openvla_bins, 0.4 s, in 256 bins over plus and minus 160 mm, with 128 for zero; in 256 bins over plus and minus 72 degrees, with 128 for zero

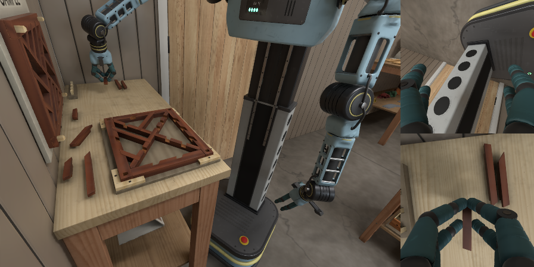R -435 -261 897, -20 60 78, 92 -15 36, 0, tips 19 -7 130, 19 7 130, -19 13 131, -19 -14 131. L 398 274 859, 0 37 93, -83 52 -21, 112, tips 19 66 131, 19 -66 131, -19 -66 131, -19 66 131. Base. Camera 1220, 6 -85 -52

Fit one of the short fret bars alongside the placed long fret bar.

180 169 65 126 141 136 1 128 128 128 128 128 128 128 128 128 128 128 128 128 128 128 128 128 128 255 128 128 128 128 128 128 128 128 128 128 128 128 128 128 128
